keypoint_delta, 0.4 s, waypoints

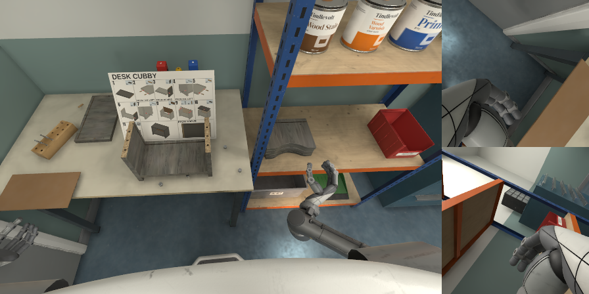R 362 661 364, -9 -21 97, 100 -1 9, 46, tips 14 20 134, 25 82 135, 6 82 135, -12 83 132. L -669 719 167, 20 12 97, 17 -98 9, 46, tips 14 -20 134, 25 -82 135, 7 -82 135, -11 -83 132. Base. Head -5 56. Camera 1569, 0 83 56, 100 0 0

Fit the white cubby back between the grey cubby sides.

R500500500495500499504500500t500499500i500500500m500500500r500500500 L491558519426474501449467512t500500500i500500500m500500500r500500500 B500500500
